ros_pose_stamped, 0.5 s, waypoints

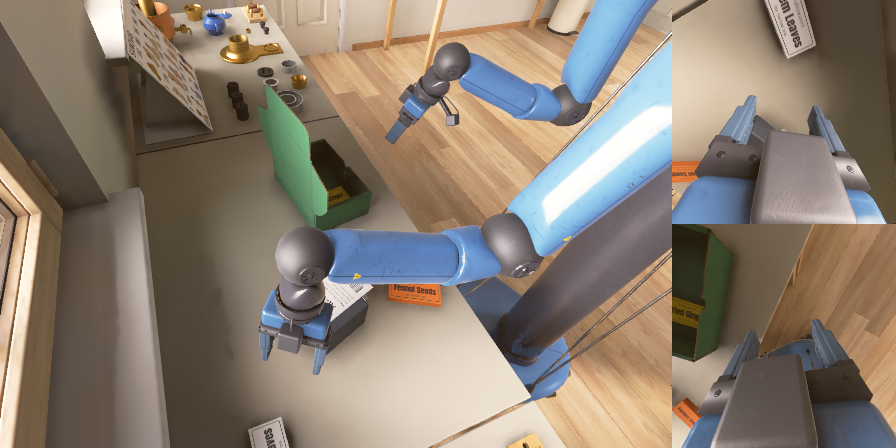R 424 -145 130, 36 -10 -93, -26 -97 0, 76. L 471 489 101, 3 23 -97, 100 7 4, 75. Base. Camera 363 695 710, 16 -63 -76, -95 -30 5
right_pose: {position: {x: 0.4243, y: -0.1449, z: 0.1305}, orientation: {x: 0.973, y: -0.127, z: 0.189, w: 0.026}}
right_gripper: {position: 0.0758}
left_pose: {position: {x: 0.4712, y: 0.4890, z: 0.1015}, orientation: {x: -0.675, y: -0.728, z: -0.096, w: 0.070}}
left_gripper: {position: 0.0754}
base: {forward: 0.0000, left: 0.0000, turn_left: 0.000}

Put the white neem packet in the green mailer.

right_pose: {position: {x: 0.4244, y: -0.1447, z: 0.1304}, orientation: {x: 0.973, y: -0.127, z: 0.189, w: 0.026}}
left_pose: {position: {x: 0.4821, y: 0.5911, z: 0.0931}, orientation: {x: -0.435, y: -0.894, z: -0.047, w: 0.094}}
base: {forward: 0.0000, left: -0.0001, turn_left: 0.000}
